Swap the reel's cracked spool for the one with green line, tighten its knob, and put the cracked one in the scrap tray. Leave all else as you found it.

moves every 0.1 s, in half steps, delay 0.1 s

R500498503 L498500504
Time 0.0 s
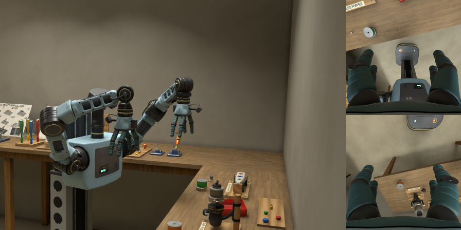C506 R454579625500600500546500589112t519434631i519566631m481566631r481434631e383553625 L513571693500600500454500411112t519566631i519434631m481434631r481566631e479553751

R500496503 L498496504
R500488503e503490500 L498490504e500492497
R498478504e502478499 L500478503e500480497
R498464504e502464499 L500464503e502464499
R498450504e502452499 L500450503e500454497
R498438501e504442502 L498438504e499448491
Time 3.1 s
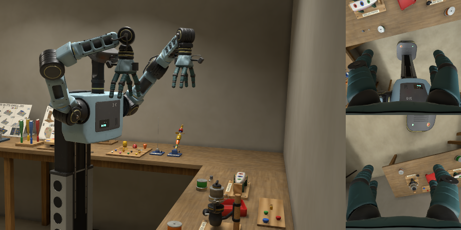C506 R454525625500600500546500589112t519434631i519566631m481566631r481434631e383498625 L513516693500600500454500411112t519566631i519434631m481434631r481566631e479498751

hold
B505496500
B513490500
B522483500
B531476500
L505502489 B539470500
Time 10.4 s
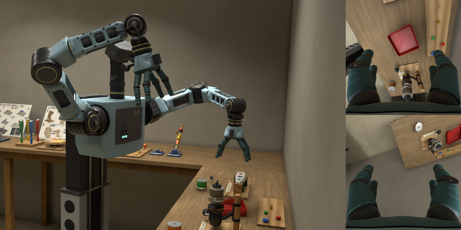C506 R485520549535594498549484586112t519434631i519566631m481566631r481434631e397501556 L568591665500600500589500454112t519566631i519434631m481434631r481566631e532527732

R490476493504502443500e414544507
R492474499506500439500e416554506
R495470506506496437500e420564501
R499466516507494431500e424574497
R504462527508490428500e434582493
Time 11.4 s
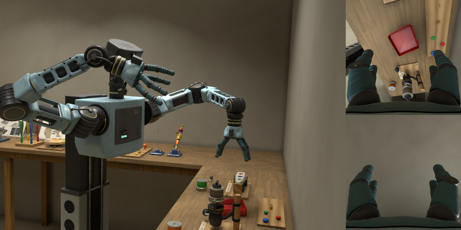C506 R499515542596529502508464593112t519434631i519566631m481566631r481434631e379534546 L568591665500600500589500454112t519566631i519434631m481434631r481566631e532527732

R640474599423462395500
R627478660458450397500e633588432 Le499500498
R610516709507430414500e659590443 Le500500497
R601550689553420447500e663592460
R597570639580420477500e664592481
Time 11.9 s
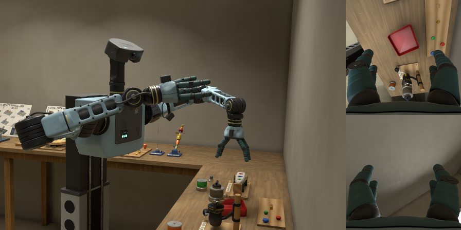C506 R525514569590471533463489592112t519434631i519566631m481566631r481434631e404552533 L568591665500600500589500454112t519566631i519434631m481434631r481566631e532527732

R597588601588418503500e652588499
R591606590587416522500e642586516
R583628603580412536500e631586532
R570644625568408547500e624586546
R553658649558404557500e618582558
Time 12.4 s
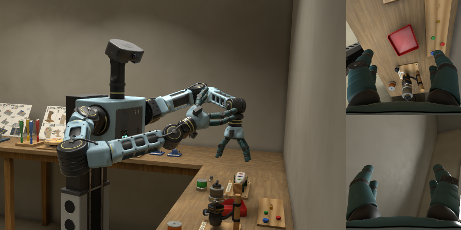C506 R542533589568453556428442539112t519434631i519566631m481566631r481434631e432569536 L568591665500600500589500454112t519566631i519434631m481434631r481566631e532528733

R533670670547400565500e608578568
R511678687535398573500e599574577
R481650698497406551500e600544574
R452606694445416502500e603492559
R432574674402424449500e610438544
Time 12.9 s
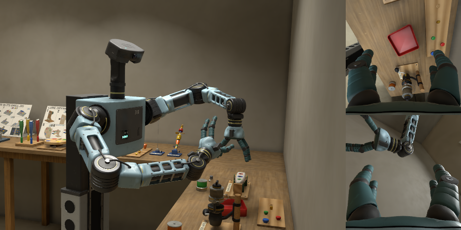C506 R543564626537464586447416488112t519434631i519566631m481566631r481434631e452581549 L568591665500600500589500454112t519566631i519434631m481434631r481566631e532528733

R428576633380426418500e605402533
R439590583371428413500e598384533
R459602529369432417500e583376534
R482600481370436425500e568376537
R503588442376444436500e560384543
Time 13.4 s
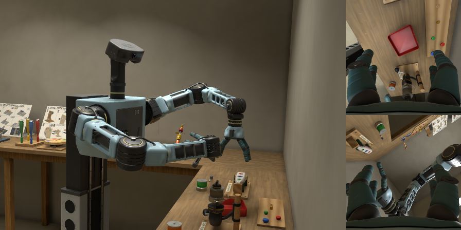C506 R531583643489537592410456507112t519434631i519566631m481566631r481434631e470562555 L568591665500600500589500454112t519566631i519434631m481434631r481566631e532528733

R522568413381452447500e547392545
R533544395387460455500e537402545
R540522388396468461500e529410543
R540498388406474469500e518420539
R539482396418480475500e515434538 L497498500
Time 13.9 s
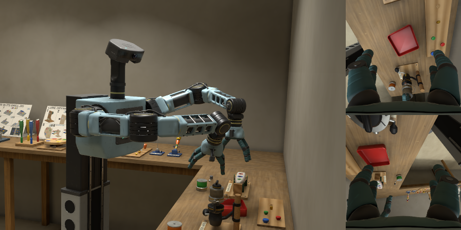C506 R537594623490591539401489500112t519434631i519566631m481566631r481434631e476543563 L568591665500600500589500454112t519566631i519434631m481434631r481566631e532528733

R534472407430486478500
R527470424444490484500
R519474444459494487500
R512480462473496493500
hold
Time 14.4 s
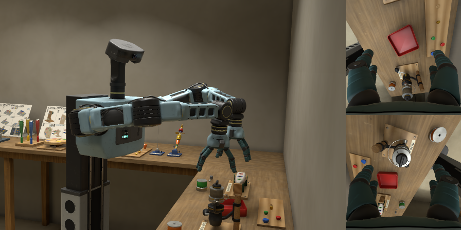C506 R543590608499600503400499496112t519434631i519566631m481566631r481434631e478534568 L568591665500600500589500454112t519566631i519434631m481434631r481566631e532528733

R500494490493500497500
hold
hold
R497498500
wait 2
Rt500513505i500494503m500494503r500506503
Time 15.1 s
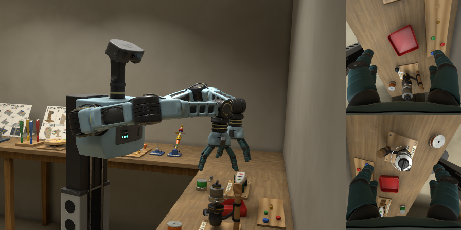C506 R544589607500600500400500496112t519434631i519566631m481566631r481434631e478534568 L568591665500600500589500454112t519566631i519434631m481434631r481566631e532528733

Rt500542509i500481507m500481507r500519507
Rt500568504i500463509m500463509r500537509
Rt500583485i500455507m500455507r500545507
Rt500567475i500465503
Rt500537480i500480500m500480500r500520500
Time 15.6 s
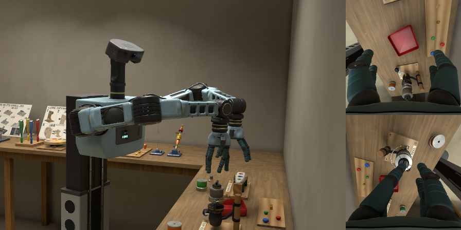C506 R544589607500600500400500496000t519518630i519529641m481525641r481475641e478534568 L568591665500600500589500454112t519566631i519434631m481434631r481566631e532528733

Rt500515490i500488499
Rt498506495i500485499m500494498r500506498
Rt493498498i500482492m500496492r500504492
Rt487487502i500482478m500496478r500504478
Rt487482503i500484468m500498468r500502468
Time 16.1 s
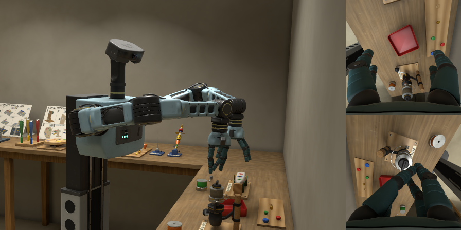C506 R544589607500600500400500496000t513516629i519525637m481512634r481488634e478534568 L568591665500600500589500454112t519566631i519434631m481434631r481566631e532528733

Rt490484502i500488472m500501472r500499472
Rt495491500i500497483
Rt497495500i500500491m500500492r500500492
Ri500501495m500502497r500498497
R494500499499500498500t499499501m500501498r500499498
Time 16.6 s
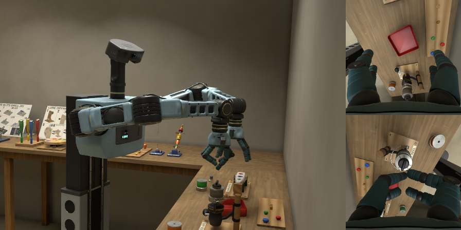C506 R544589607500600500400500496000t502500631i519514608m481511607r481489607e478534568 L568591665500600500589500454112t519566631i519434631m481434631r481566631e532528733

R486514500492500489500i500500498
R475532503483500476500
R466548507477500467500t499501500i500499499
R461558508476500463500
R470556507482498471500
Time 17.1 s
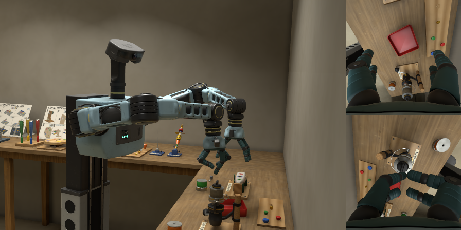C506 R541595607514598489401514495000t501500632i519513606m481513605r481487605e475532564 L568591665500600500589500454112t519566631i519434631m481434631r481566631e532528733

R482550503
R494536485
R504520465
R521506460
R538500468
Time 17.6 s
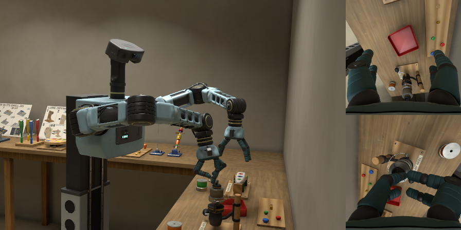C506 R540602604521597485402521493000t501502631i519513606m481513605r481487605e473533561 L568591665500600500589500454112t519566631i519434631m481434631r481566631e532528733

R549498492t500499501
R549500517
R532500541
R508498556t499495502
R477498551
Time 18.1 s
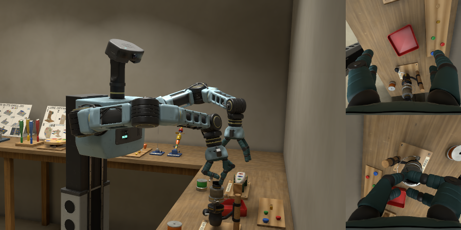C506 R548602607521597485402520494000t502502632i519513606m481513605r481487605e477535567 L568591665500600500589500454112t519566631i519434631m481434631r481566631e532528733

R454498538t498496501
R443498509
R444498481t499500499
R463498458
R486498443t500504498
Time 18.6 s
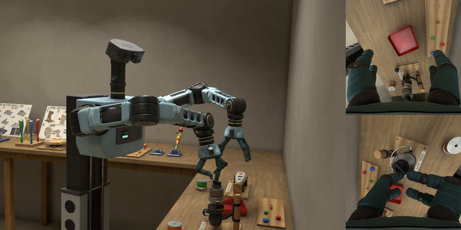C506 R540602609522596485403521493003t501494634i519513606m481513605r481487605e475533563 L568591665500600500589500454112t519566631i519434631m481434631r481566631e532528733

R515498445t500505498
R539500455t500504498
R551502486
R552500517t499500500
R531498544t499499500
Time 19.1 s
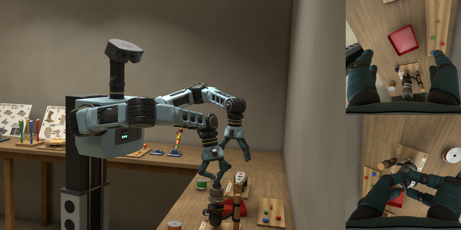C506 R546602603521597485402520494000t502504630i519513606m481513605r481487605e475535564 L568591664500600500589500454112t519566631i519434631m481434631r481566631e532528732

R506496557
R476498552t499497501
R452498537
R443498509t499499501
R444498481t499500500
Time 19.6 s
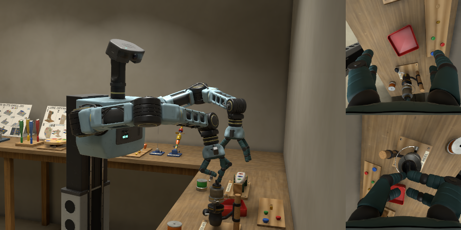C506 R543602611522596485402521493000t501498633i519513606m481513605r481487605e477534567 L568591665499600500589500454112t519566631i519434631m481434631r481566631e532528733

R464498457
R486500443
R516500447t499504498
R540500459t500503499
R551500488
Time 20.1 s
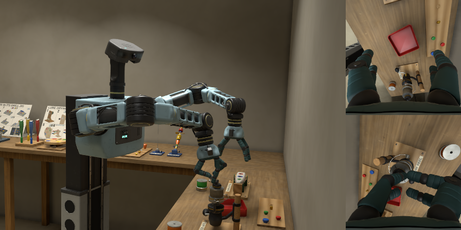C506 R541601603522597485402521493000t501503631i519513606m481513605r481487605e473534561 L568591665500600500589500454112t519566631i519434631m481434631r481566631e532528733

R550500518t499499500
R530498542
R505498555
R477498551t499496501
R454498538t499496501
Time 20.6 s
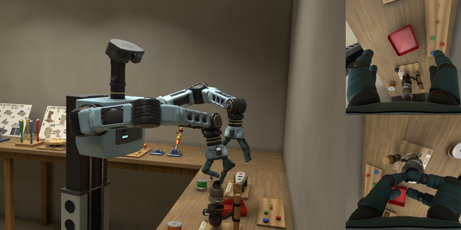C506 R547602609521597485402520494000t501501632i519513606m481513605r481487605e478535568 L568591665500600500589500454112t519566631i519434631m481434631r481566631e532528733

R443498509e484486477
R444498481e473484463
R463498455
R486498443t500504498
R516498447t500505498
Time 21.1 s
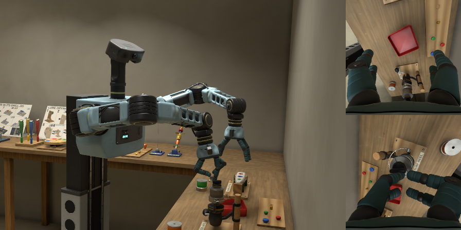C506 R539601607522596485403521493000t501499633i519513606m481513605r481487605e474533562 L568591666500600499589500454112t519566631i519434631m481434631r481566631e532528733

R541500461t500503499
R549500490
R547500518
R531498527t499496501
Rt499495502
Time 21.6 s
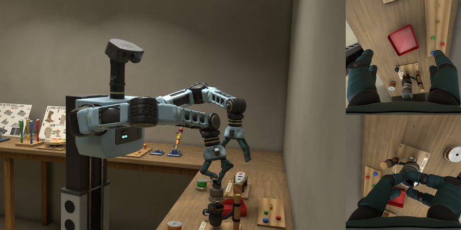C506 R547601604521597485402520494000t502504631i519513606m481513605r481487605e476535565 L568591665500600500589500454112t519566631i519434631m481434631r481566631e532528733

R504498512t499495502
Rt499496501
Rt499497501
hold
R497500502
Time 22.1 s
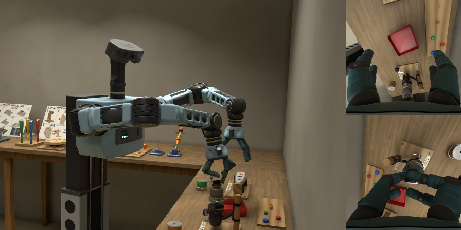C506 R548601606521597485402521493000t501499633i519513606m481513605r481487605e477535567 L568591665500600500589500454112t519566631i519434631m481434631r481566631e532528733

R493498517
R487498534t499499500
R471498538t499499500
R455498530
R446498504t499502499
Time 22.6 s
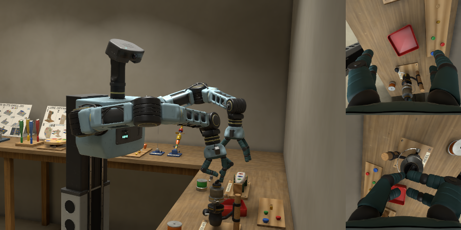C506 R545601611522596485402521493001t501496634i519513606m481513605r481487605e477534568 L568591665500600500589500454112t519566631i519434631m481434631r481566631e532528733

R446498480t500503498
R464498457t500504498
R488498442t500506497
R516500447
R541500461t500503498
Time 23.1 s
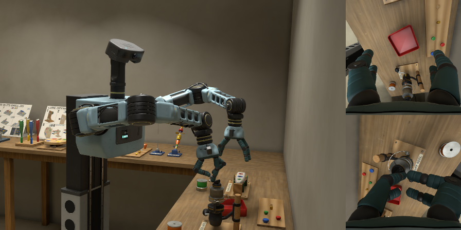C506 R540601605522596485402521493000t501502631i519513606m481513605r481487605e473533561 L568591665500600500589500454112t519566631i519434631m481434631r481566631e532528733

R552502490t499501499
R551500520t499498501
R530498542
R505498555t499495502
R474498550
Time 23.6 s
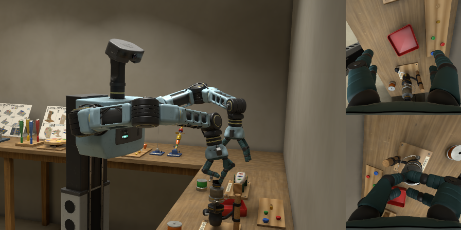C506 R548601607521597485402520494000t502503631i519513606m481513605r481487605e477535567 L568591665500600500589500454112t519566631i519434631m481434631r481566631e532528733

R452498537t499496501
R441498507
R446498480t499501499
R464498457t499502499
R489498444
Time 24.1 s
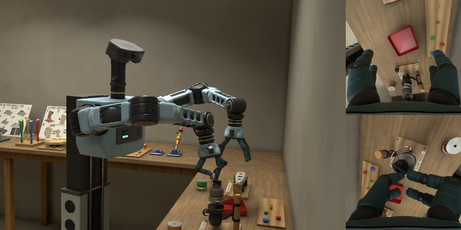C506 R540601609522596485403521493002t501495634i519513606m481513605r481487605e475533563 L568591665500600500589500454112t519566631i519434631m481434631r481566631e532528733

R516500450
R538500463t499503499
R538502480
R524496495t500501500
R504478499
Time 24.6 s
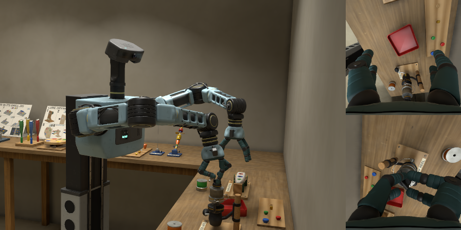C506 R545601602521597485402520493000t501501632i519513606m481513605r481487605e474535562 L568592665499600500589500454112t519566631i519434631m481434631r481566631e532528733

R490462500500500500500e493476500
R488458504507502510500e499484506
R492466513515500521500
R498476518522500531500
R500484520526500536500
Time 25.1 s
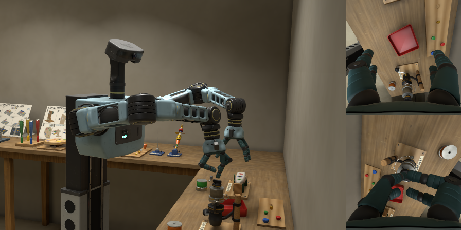C506 R544595604513599491401512495000t501500632i519513606m481513605r481487605e475533564 L568591665500600500589500454112t519566631i519434631m481434631r481566631e532528733

R499490516523500528500
hold
hold
hold
R496498498500500500500
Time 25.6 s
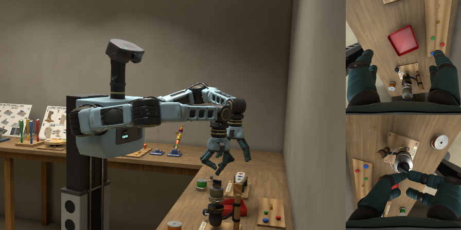C506 R544594606500600500400500495000t501500632i519513606m481513605r481487605e477535567 L568591665500600500589500454112t519566631i519434631m481434631r481566631e532528733

hold
hold
Rt502492503i500504507m500504507r500496507
Rt505471506i500519520m500519521r500481521
Rt512451504i500539526m500539526r500461526
Rt513447497i500546519m500546519r500454519
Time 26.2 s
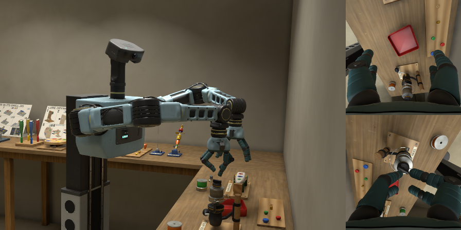C506 R544594606500600500400500495038t506475639i519529624m481528624r481472624e477535567 L568591665500600500589500454112t519566631i519434631m481434631r481566631e532528733

Rt511461493i500533508m500534508r500466508
Rt506478493i500521500m500522500r500478500
Rt504490496
hold
R497500500t501503500i500496500m500496500r500504500
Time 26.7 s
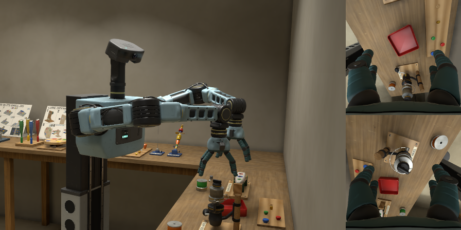C506 R544594606500600500400500495112t518434631i519565632m481566631r481434631e477535567 L568591665500600500589500454112t519566631i519434631m481434631r481566631e532528733

R496504505t500512500i500489500m500488500r500512500
R497508510t500512500
R497516517t500511499i500490499m500490499r500510499
R496522522t500511499i500490499m500490499r500510499
R496528522t500512500i500490500m500489500r500511500
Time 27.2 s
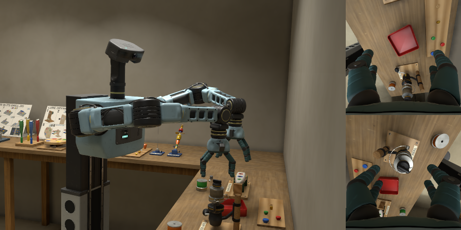C506 R544596608500600500400500495085t518450631i519551631m481551631r481449631e478536568 L568591665500600500589500454112t519566631i519434631m481434631r481566631e532528733

R496530518t500513500i500489500m500488500r500512500
R497532512t500513500i500489500m500488500r500512500
R496530508t500505500i500489500m500488500r500512500
R495528503t500505500i500490500m500495500r500505500
R496524501t500503500i500495500m500495500r500505500
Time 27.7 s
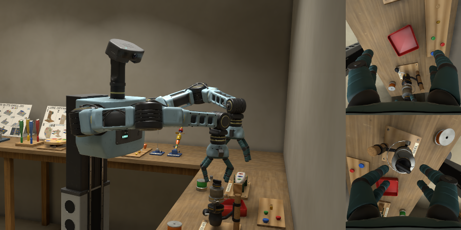C506 R544602611500600500400500495056t518465631i519536631m481536631r481464631e479539569 L568591665500600500589500454112t519566631i519434631m481434631r481566631e532528733

R497518500t500501500i500499500m500499500r500501500
R497514500t500504500i500494499m500492499r500508499
R497508500t500501500i500498500m500497500r500503500
Rt500506500i500491499m500492499r500508499
Rt500499500i500501500m500501500r500499500
